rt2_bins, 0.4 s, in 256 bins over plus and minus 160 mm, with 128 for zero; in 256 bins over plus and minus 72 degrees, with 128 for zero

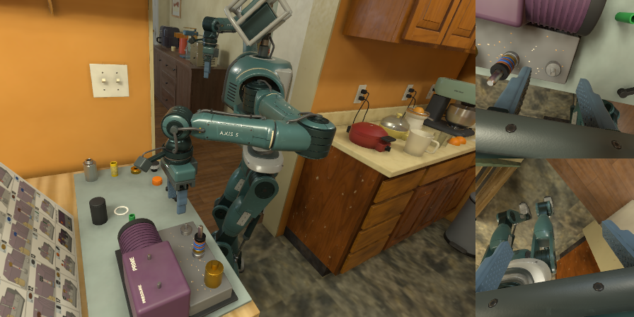R 252 -243 345, 0 0 -100, 0 -100 0, 110. L 248 537 180, 0 0 -100, 50 -87 0, 56. Base. Camera 157 1067 604, -8 -88 -47, -99 1 13

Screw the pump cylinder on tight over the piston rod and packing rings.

0 128 128 128 128 128 128 0 185 81 120 128 128 128 124 128 128 128
